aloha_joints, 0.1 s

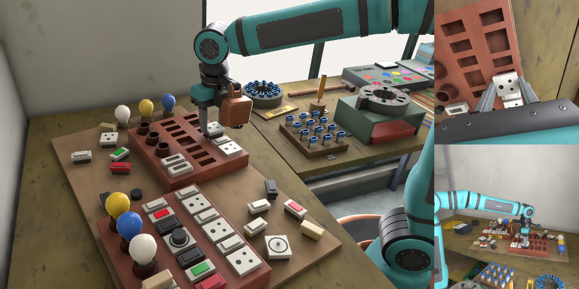R joints 32 -2 110 0 72 -140, 540 -299 86, 0 0 -100, -95 -32 0, 47. Base. Camera 747 477 568, -23 -80 -56, -97 26 3
[0.558, -0.033, 1.913, 0.000, 1.255, -2.450, 0.42, 0.000, 0.000, 0.000]

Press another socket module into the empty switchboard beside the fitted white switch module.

[0.559, -0.033, 1.915, 0.001, 1.253, -2.450, 0.32, 0.000, 0.000, 0.000]
